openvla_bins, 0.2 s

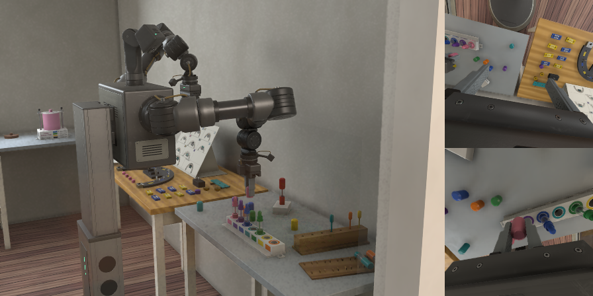R 106 170 1981, 3 98 22, 36 20 -91, 25. L -133 -148 2148, 2 98 21, -45 -18 88, 110. Base. Camera 734, -2 -98 -21

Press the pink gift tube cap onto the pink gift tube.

101 124 133 130 149 133 1 128 128 128 128 128 128 255 128 128 128
